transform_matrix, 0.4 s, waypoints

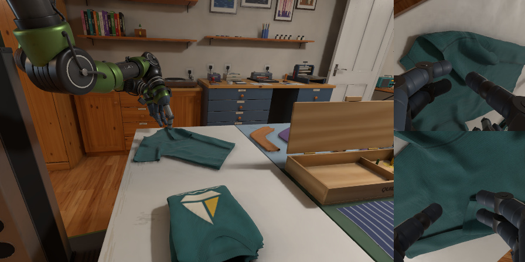R 392 79 95, 16 1 -99, -31 95 -4, 37, tips 0 -28 145, 12 27 146, -12 26 147. L 407 220 80, 45 -36 -82, 65 -49 57, 14, tips 0 15 144, 12 -17 145, -12 -16 146. Base. Camera 283 -655 362, 29 88 -37, 95 -30 3
right matrix: -0.937 -0.313 0.156 0.392 -0.315 0.949 0.012 0.079 -0.152 -0.038 -0.988 0.095; gripper: 0.037; thumb: 0.000 -0.028 0.145; index: 0.012 0.027 0.146; middle: -0.012 0.026 0.147
left matrix: 0.611 0.653 0.448 0.407 0.792 -0.494 -0.359 0.220 -0.013 0.574 -0.819 0.080; gripper: 0.014; thumb: 0.000 0.015 0.144; index: 0.012 -0.017 0.145; middle: -0.012 -0.016 0.146
base: 0.000 0.000 0.000

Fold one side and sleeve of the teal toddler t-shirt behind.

right matrix: -0.932 -0.324 0.164 0.392 -0.328 0.945 0.006 0.079 -0.157 -0.048 -0.986 0.101; thumb: 0.000 -0.027 0.145; index: 0.012 0.026 0.146; middle: -0.012 0.027 0.147
left matrix: 0.611 0.653 0.448 0.407 0.792 -0.494 -0.359 0.220 -0.012 0.574 -0.819 0.085; gripper: 0.019; thumb: 0.000 0.019 0.146; index: 0.012 -0.018 0.146; middle: -0.012 -0.017 0.146
